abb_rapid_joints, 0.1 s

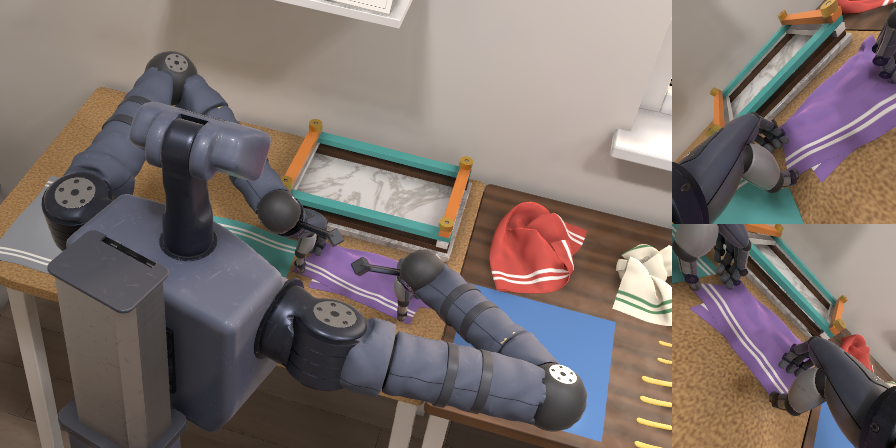R joints 73 69 -87 136 -132 60 -129, 427 -190 799, 0 0 -100, 91 42 0, 38, tips 15 20 125, 21 73 125, 4 73 125, -13 74 122, -28 76 110. L joints 99 17 -112 125 52 -86 120, 424 13 800, 0 0 -100, -100 -7 0, 40, tips 15 -19 124, 21 -75 126, 4 -74 125, -12 -75 122, -28 -77 109. Torso joints 562. Base. Camera -729 -630 2144, 65 33 -69, 52 -85 8
T_ROB_R: MoveAbsJ [73.3,68.7,-87.3,135.8,-131.5,59.6,-128.7], vmax, fine, tool0;
T_ROB_R: g_MoveTo 37.5;
T_ROB_R: Set_thumb [14.8,20.4,124.8];
T_ROB_R: Set_index [21.3,73.0,125.1];
T_ROB_R: Set_middle [3.8,72.8,124.9];
T_ROB_R: Set_ring [-12.8,74.0,121.5];
T_ROB_R: Set_little [-27.5,75.6,109.6];
T_ROB_L: MoveAbsJ [99.4,16.5,-112.0,125.4,52.4,-85.6,119.6], vmax, fine, tool0;
T_ROB_L: g_MoveTo 40.5;
T_ROB_L: Set_thumb [15.2,-19.1,124.4];
T_ROB_L: Set_index [20.8,-74.7,125.5];
T_ROB_L: Set_middle [4.3,-74.5,125.4];
T_ROB_L: Set_ring [-12.4,-74.6,121.9];
T_ROB_L: Set_little [-27.9,-77.2,108.9];
Set_torso [562.3];
Set_base [0.0,0.0,0.0];

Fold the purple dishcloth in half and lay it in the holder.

T_ROB_R: MoveAbsJ [73.0,68.7,-87.4,135.7,-132.0,59.4,-128.7], vmax, fine, tool0;
T_ROB_R: Set_thumb [14.6,20.1,124.8];
T_ROB_R: Set_index [21.3,73.0,125.8];
T_ROB_R: Set_middle [3.8,72.8,125.0];
T_ROB_R: Set_ring [-12.8,73.9,121.5];
T_ROB_R: Set_little [-27.5,75.4,109.6];
T_ROB_L: MoveAbsJ [99.0,16.4,-112.3,125.2,51.9,-85.5,119.8], vmax, fine, tool0;
T_ROB_L: g_MoveTo 40.3;
T_ROB_L: Set_thumb [15.2,-19.2,124.4];
T_ROB_L: Set_index [20.8,-74.6,125.5];
T_ROB_L: Set_middle [4.4,-74.6,125.3];
T_ROB_L: Set_ring [-12.5,-74.5,121.9];
T_ROB_L: Set_little [-28.3,-77.7,109.0];
